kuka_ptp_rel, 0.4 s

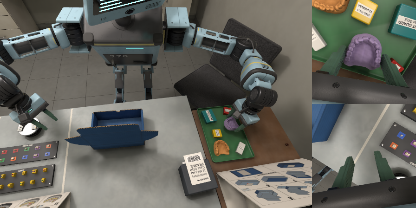R joints 127 63 -80 103 105 -88 -7, 515 -305 957, 9 28 -95, 76 -64 -12, 40. L joints 114 75 -75 88 95 -93 -63, 501 503 881, 3 -14 -99, -97 -24 0, 66. Torso joints 330. Base. Camera 848 93 1607, -54 6 -84, 5 100 4

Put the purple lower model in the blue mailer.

R: PTP_REL {A1 0.02, A2 -0.08, A3 -0.01, A4 0.01, A5 -0.02, A6 -0.02, A7 0.09}
L: PTP_REL {A1 3.35, A2 -2.14, A3 3.59, A4 8.90, A5 0.94, A6 -4.60, A7 20.57}
L: GRIP(38.9)
